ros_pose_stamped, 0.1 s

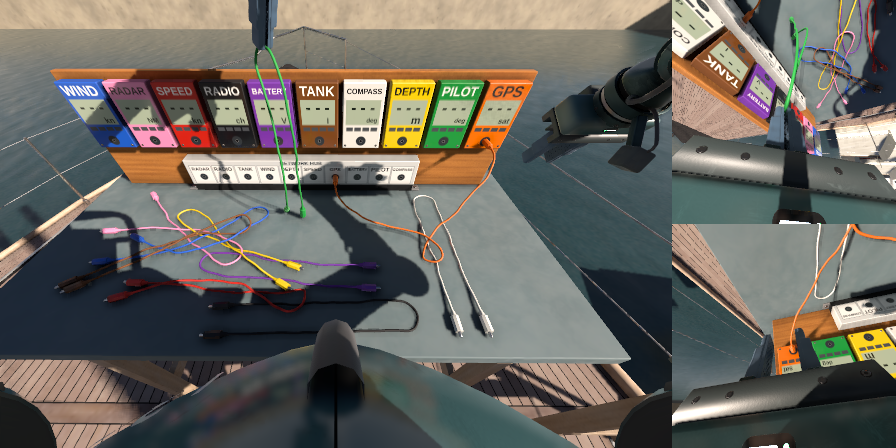R 503 -369 212, 50 0 -86, -1 100 0, 31. L 560 108 373, 30 27 -92, -68 74 0, 3. Base. Head 0 46. Camera 110 0 440, 70 0 -72, 0 -100 0
right_pose: {position: {x: 0.5032, y: -0.3691, z: 0.2121}, orientation: {x: -0.004, y: 0.966, z: -0.001, w: 0.260}}
right_gripper: {position: 0.0310}
left_pose: {position: {x: 0.5603, y: 0.1082, z: 0.3733}, orientation: {x: -0.355, y: 0.912, z: 0.073, w: 0.193}}
left_gripper: {position: 0.0028}
base: {forward: 0.0000, left: 0.0000, turn_left: 0.000}
head: {pan: 0.000, tilt: 0.801}

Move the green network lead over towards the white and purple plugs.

right_pose: {position: {x: 0.5032, y: -0.3689, z: 0.2118}, orientation: {x: -0.004, y: 0.966, z: -0.001, w: 0.260}}
left_pose: {position: {x: 0.5581, y: 0.1070, z: 0.3558}, orientation: {x: -0.359, y: 0.921, z: 0.055, w: 0.144}}
left_gripper: {position: 0.0000}
base: {forward: 0.0000, left: -0.0001, turn_left: 0.000}
